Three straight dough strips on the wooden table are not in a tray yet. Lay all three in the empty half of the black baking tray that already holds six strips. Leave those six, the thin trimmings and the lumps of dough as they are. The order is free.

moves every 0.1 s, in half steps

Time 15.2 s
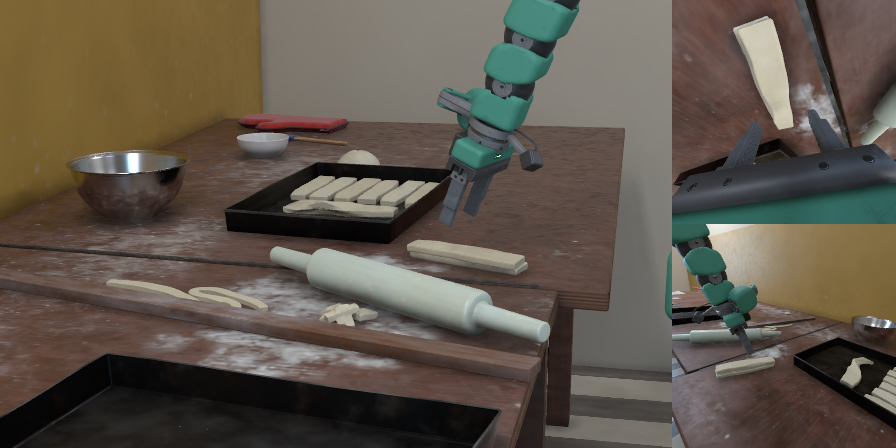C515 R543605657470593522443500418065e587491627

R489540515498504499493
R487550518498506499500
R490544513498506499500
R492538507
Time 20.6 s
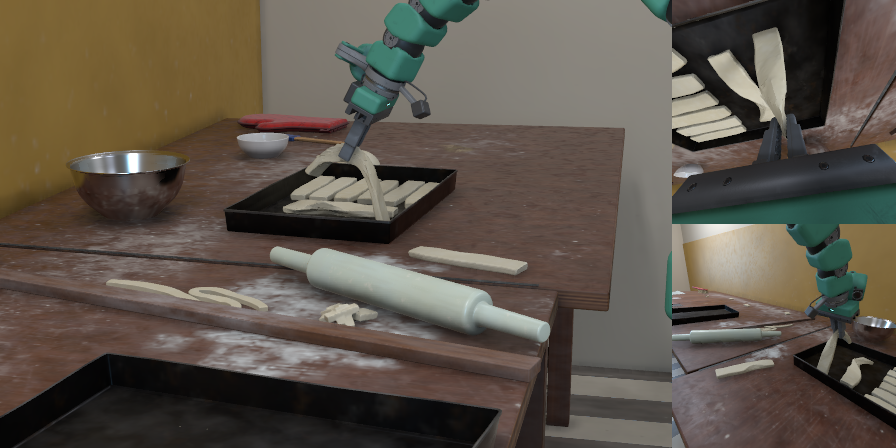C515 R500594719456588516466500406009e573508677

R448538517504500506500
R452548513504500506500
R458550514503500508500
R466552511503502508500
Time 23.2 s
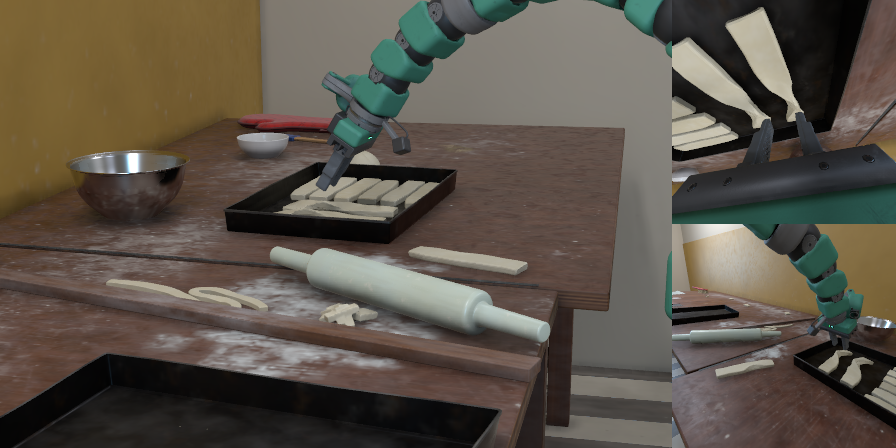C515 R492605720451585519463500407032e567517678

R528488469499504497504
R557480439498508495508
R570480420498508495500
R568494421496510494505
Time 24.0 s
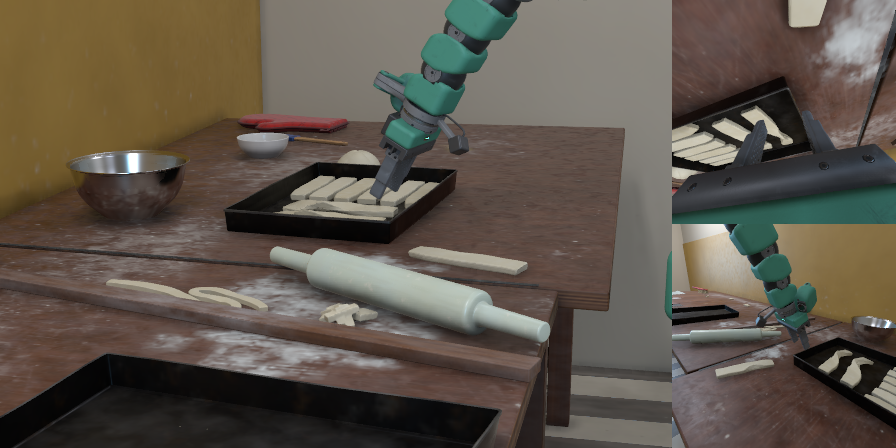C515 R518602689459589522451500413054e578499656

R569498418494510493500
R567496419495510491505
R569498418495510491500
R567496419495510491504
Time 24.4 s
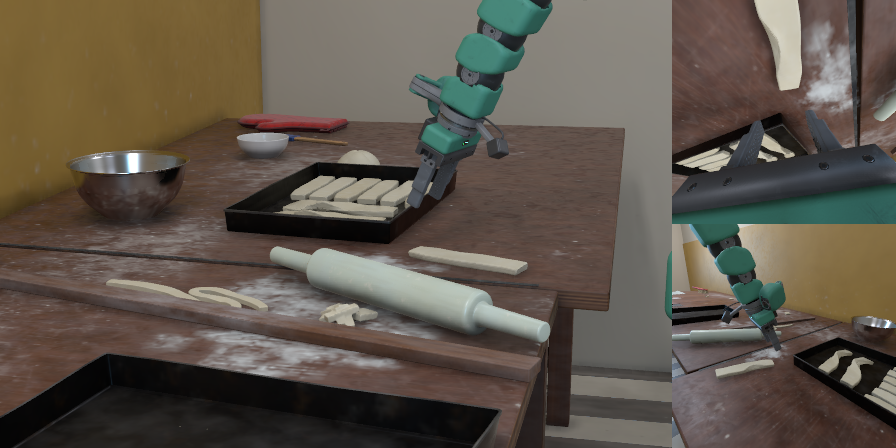C515 R533602672465591523445500417063e584493640

R566500420495510491500
R562508425496510494500
R540522448498506495500
R520538472
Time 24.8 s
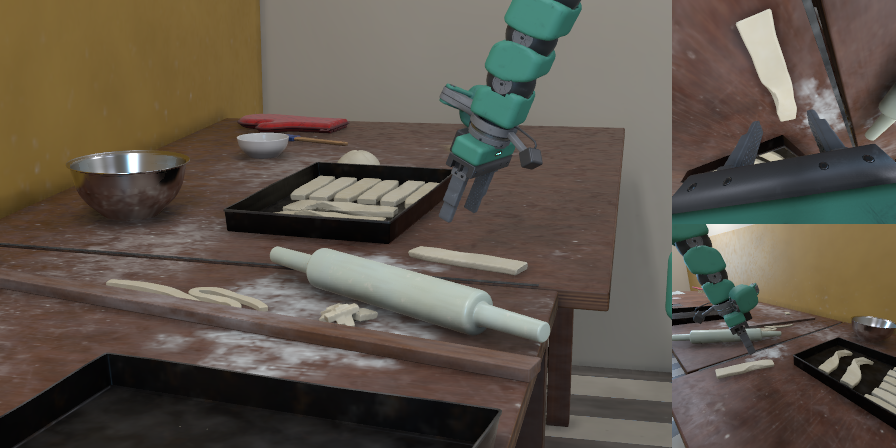C515 R543606658470592523440501420063e587491627

R508528488497502496500
hold
hold
hold
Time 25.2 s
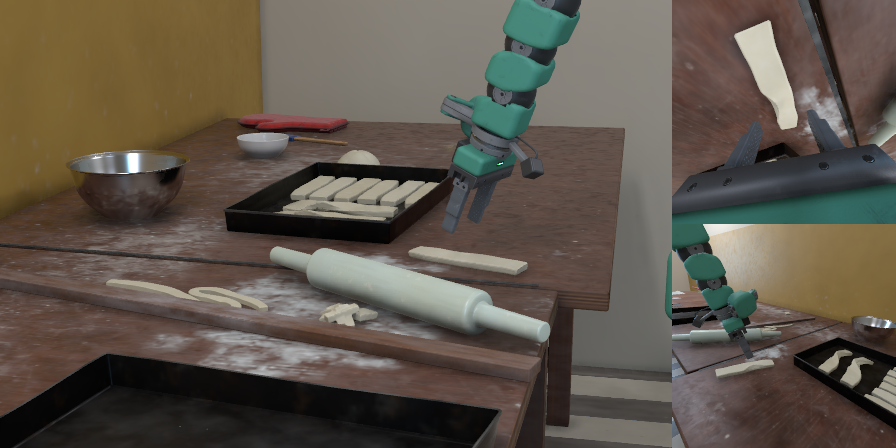C515 R544608658471593523439500421063e586493626

R492518507500494500497
R485538513500490500495
R482546514498490499500
R487544509498490499500
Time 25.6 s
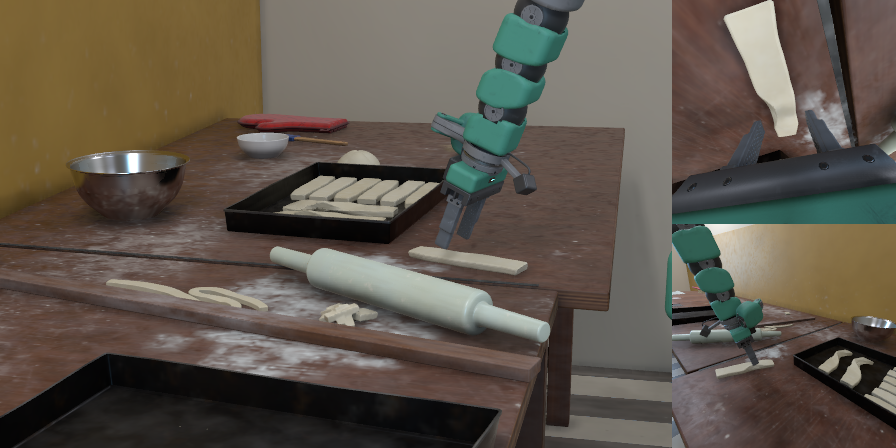C515 R541616660470593520445500417058e581499633

R492540507
R496526505
R497512501
R500506500
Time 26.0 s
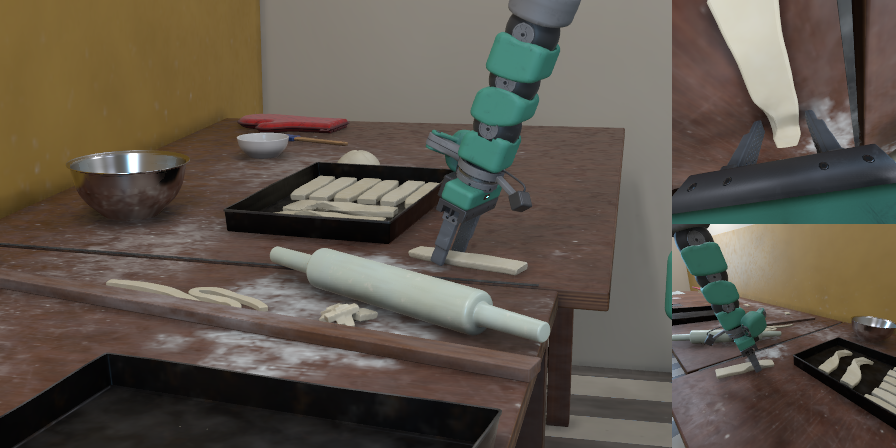C515 R539622661470593519446500416058e577504637

hold
R503498499500500500460
R501498498500500500460
R501498498500500500460
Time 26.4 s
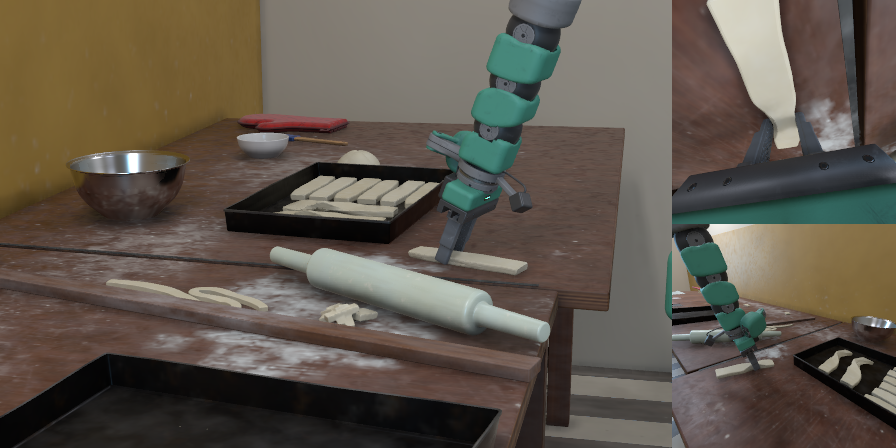C515 R539622661470593519446500416021e577504637

R501498498500500500477
hold
hold
hold
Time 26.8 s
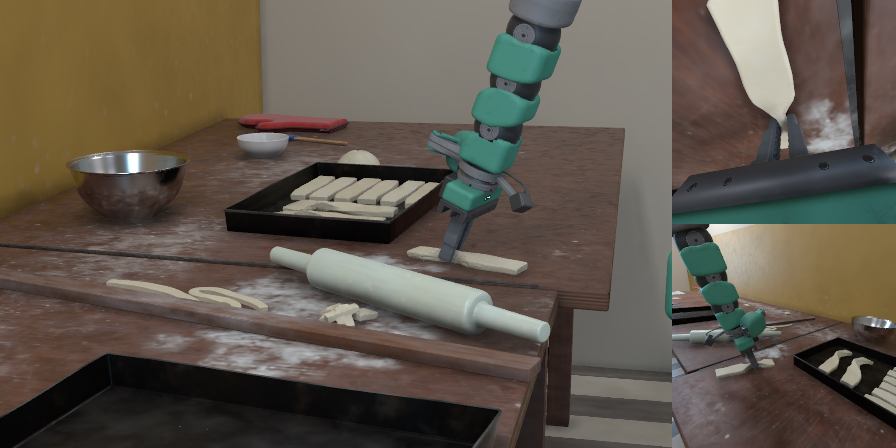C515 R540622661470593519446500416011e577504637

hold
R502496501
R504478497
R507458494
R513440491501500503500
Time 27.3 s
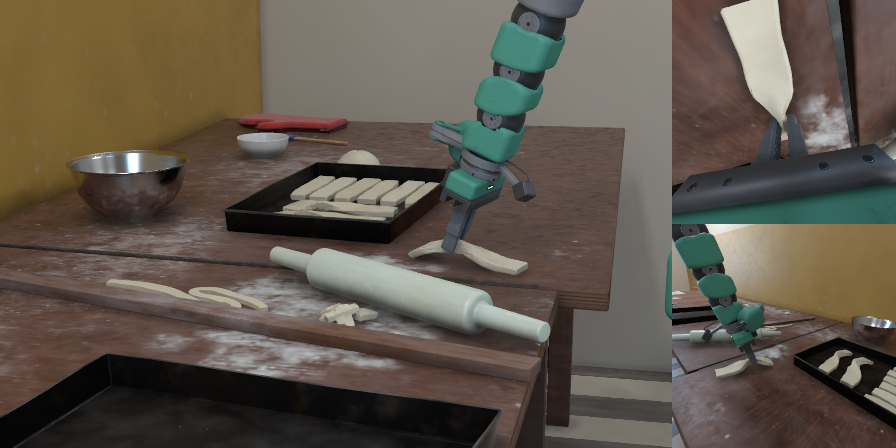C515 R541616660469593519446500416011e580501635

R516432490
R522434486502500501500
R522442486
R514464489
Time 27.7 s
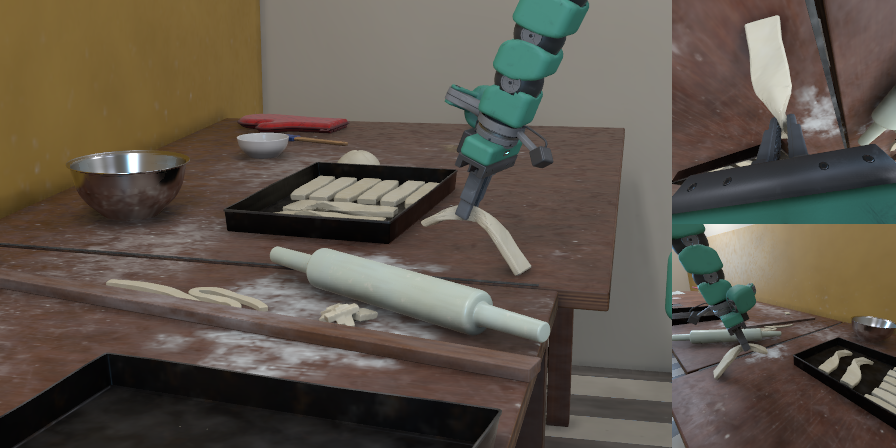C515 R546604657468593520446500416010e590490629

hold
R497496501
hold
hold
hold
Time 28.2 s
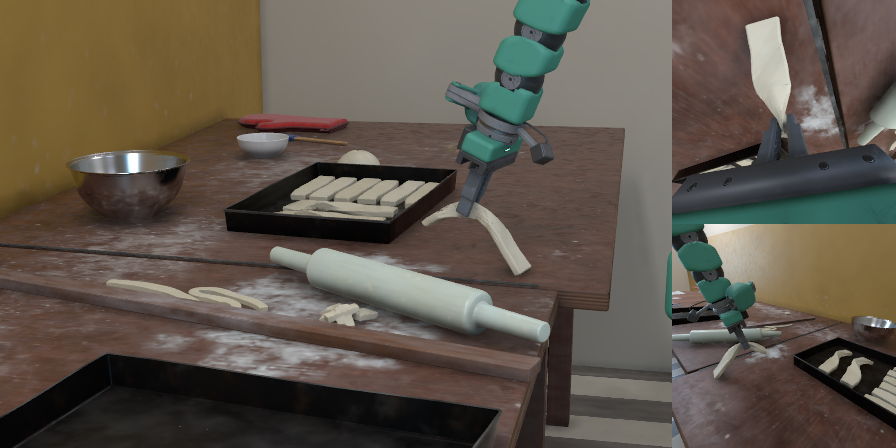C515 R546603657469593520446500416010e591489629

R510462493499498502500
R519424487
R528404482502498501500
R522402486
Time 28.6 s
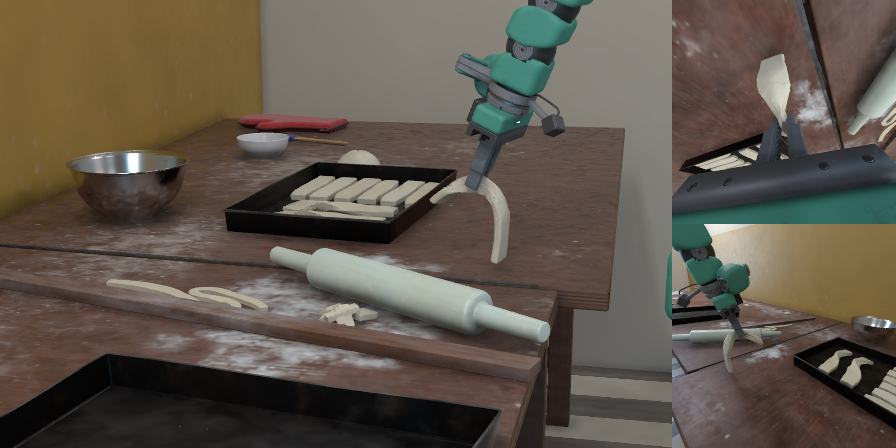C515 R549590655467592520447500415010e602481624

R506404501500496500500
R478414523500494500500e532462517
R452446546500494500500e490484544
R431478563501494503500e455506563
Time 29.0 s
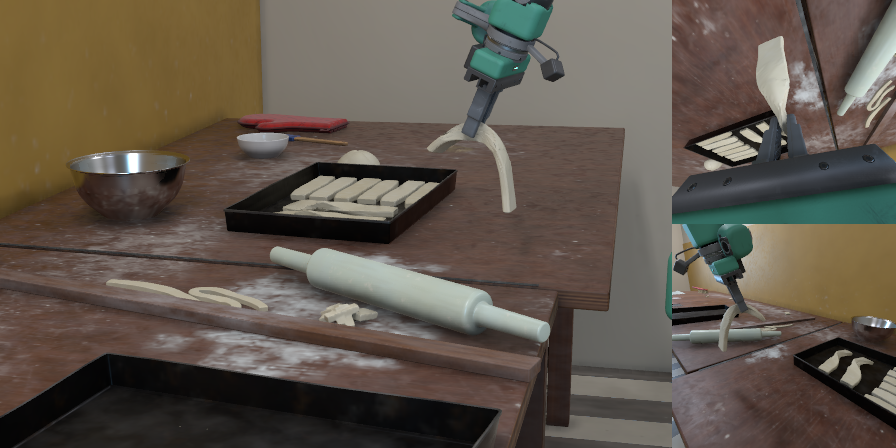C515 R545573659466592519450500413010e608472626

R420496571501492503500e444518569
R420496571503492504500
R419498570502492505500
R419500570502492505500
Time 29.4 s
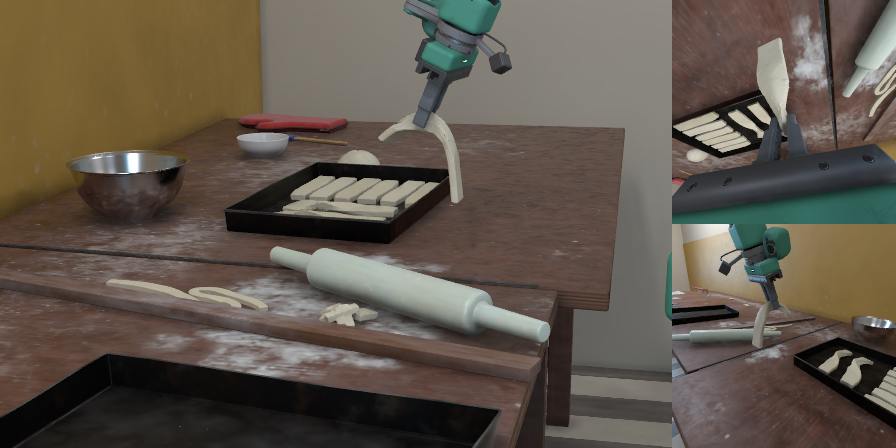C515 R528572675463591518455500410010e596477641

R419498570502492505500
R419498568502492505500
R420498571504492506500
R419502568504492506500
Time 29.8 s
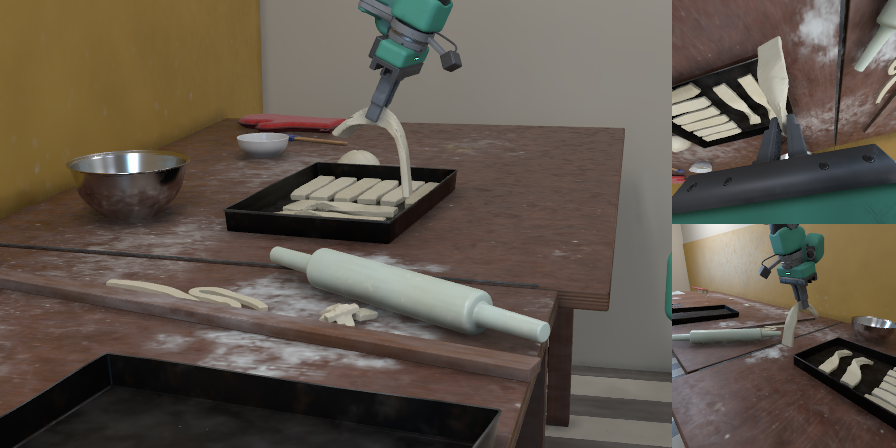C515 R510572691460590516461499408010e584484655

R425508566502492505500
R433518559502494505500
R466546535503496504500
R496568509
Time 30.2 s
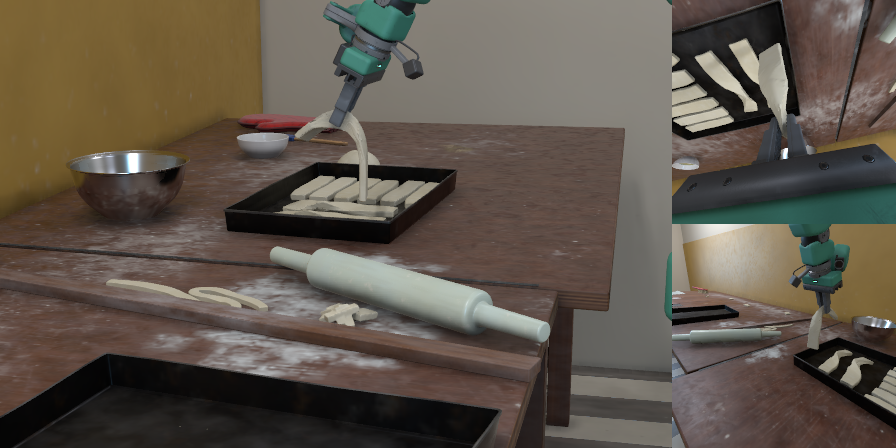C515 R498578703458590515466499406010e573495665

R515568496
R515560492
R493542501501500503500
R464528512502500505500
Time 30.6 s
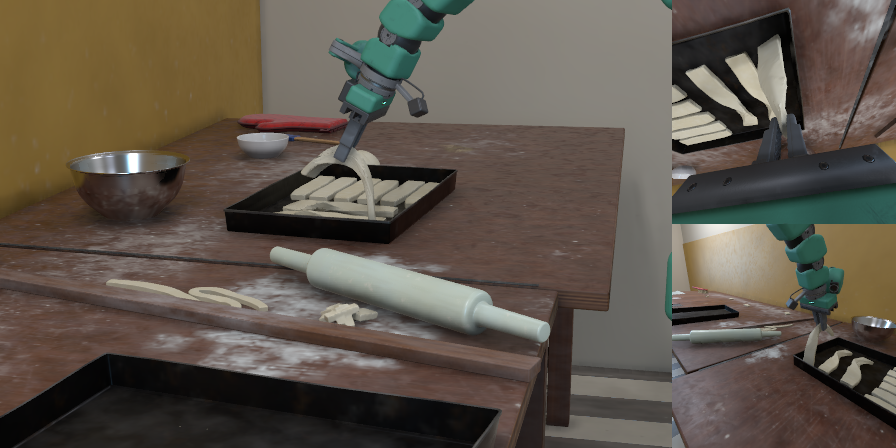C515 R498591703457589516466500406010e572502667

R450530516502500505500
R448536517504500506500
R450546516503500508500
R456552513503500508500
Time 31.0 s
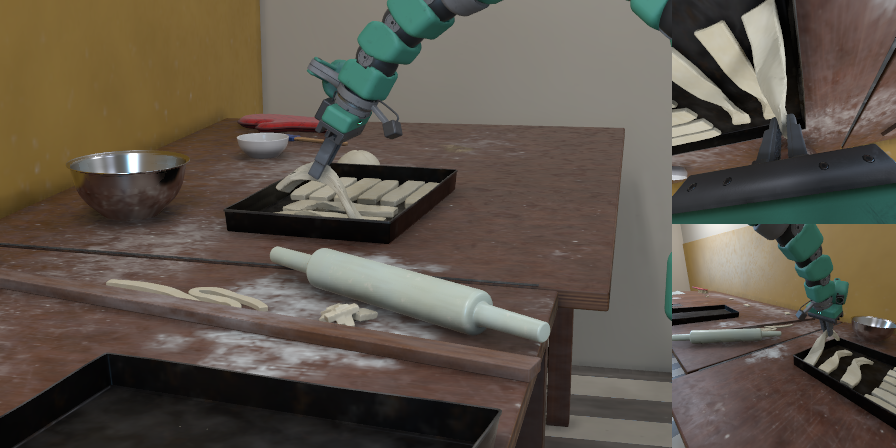C515 R487599707453587517466500406010e564512670

R464556512504500506500
R470554508504500506500
R478554505502500505500
R485552504502502505500
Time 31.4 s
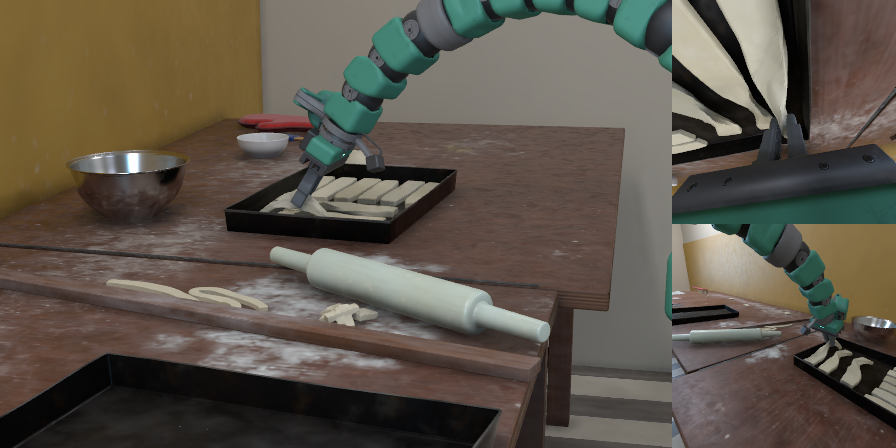C515 R480612710450585518466500406010e557524671

R492544503
R496536500501500503516
R498520499
R501504498500500500500
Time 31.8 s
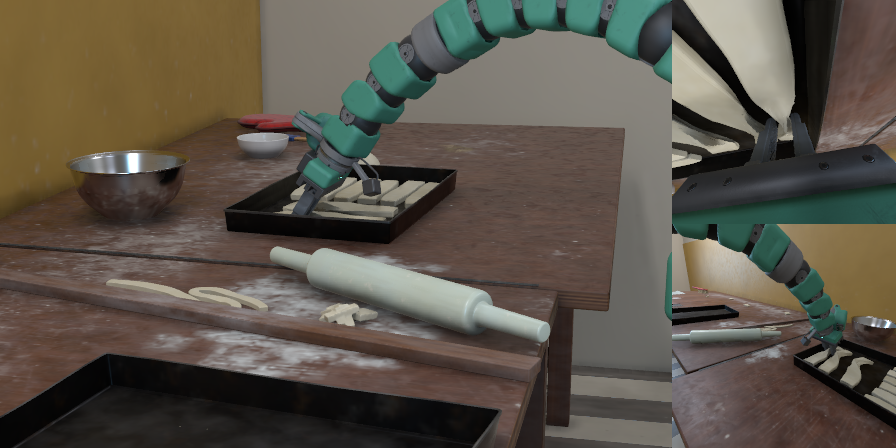C515 R479620710448584519465500406026e556531672

hold
hold
hold
R514470493501498498500
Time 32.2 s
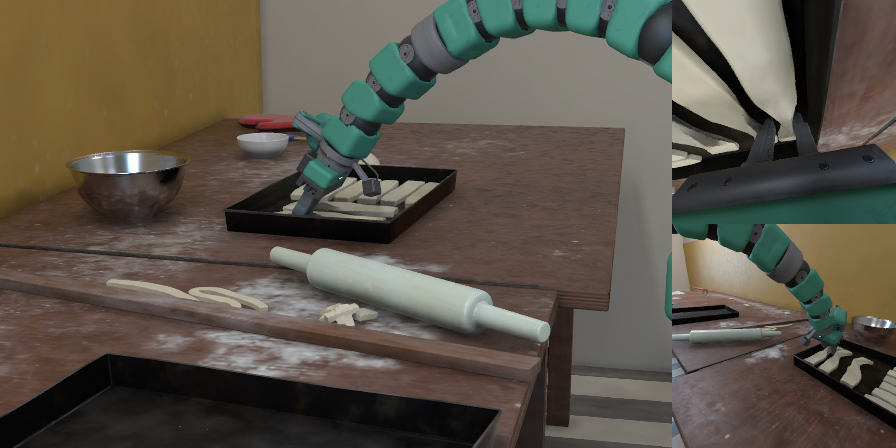C515 R479620710449584519466500406026e556531672

R528440487499498497500
R539418483499500497500
R543410483498500495534
R550404484496500489500
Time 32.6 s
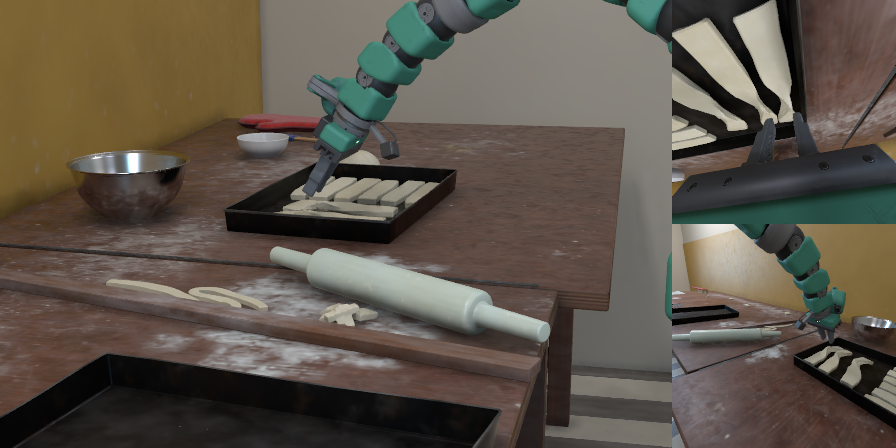C515 R488602706451585518466500406033e563516670

R550406484495500487540
R545422484495500487531
R535436487496500489500
R519464491
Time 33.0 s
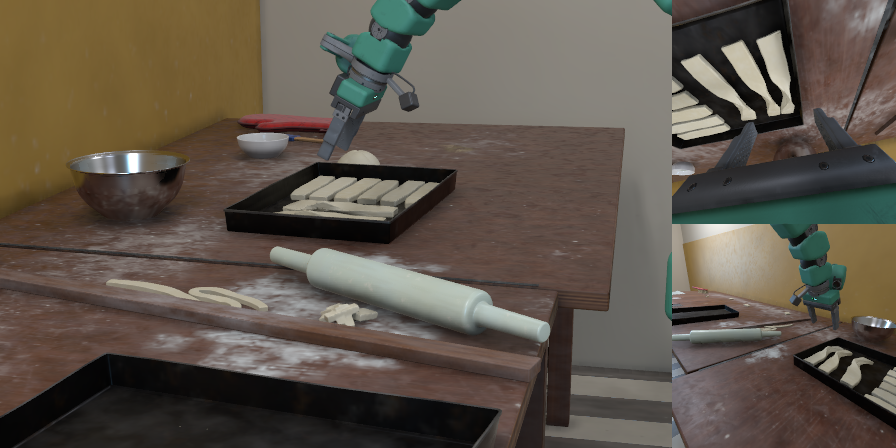C515 R496587703457589516466501406080e570501666

R508486497497500496500
hold
hold
hold
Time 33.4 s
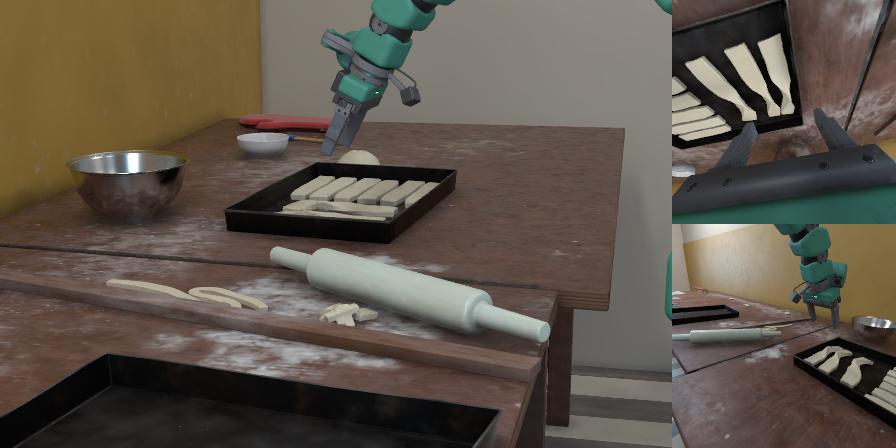C515 R497587703458590515466500406080e571500666

hold
hold
hold
hold
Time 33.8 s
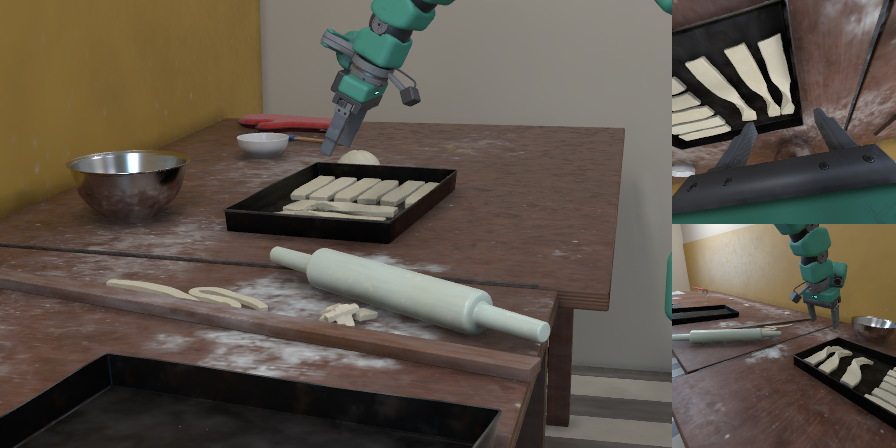C515 R497587703459590515466500406080e571500666

hold
hold
hold
hold
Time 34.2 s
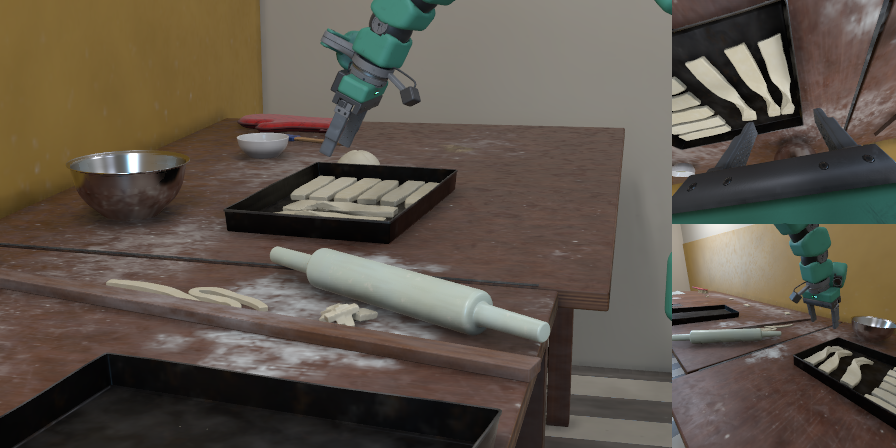C515 R497587703459590515466500406080e571500666

done
